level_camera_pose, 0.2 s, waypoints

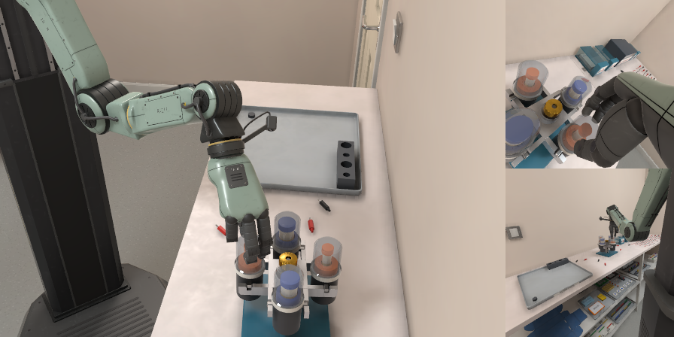R -4 696 739, 2 100 -1, 28 -1 -96, 42, tips 20 24 149, 32 86 150, 7 86 149, -13 52 67. Base. Camera 883, 0 58 81, 100 0 0
R499674435502600499528499404042t500500500i500500500m500500500r500500500 B500500500

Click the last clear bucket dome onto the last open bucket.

R499674435502600499528499404027t507556476i495472491m500474490
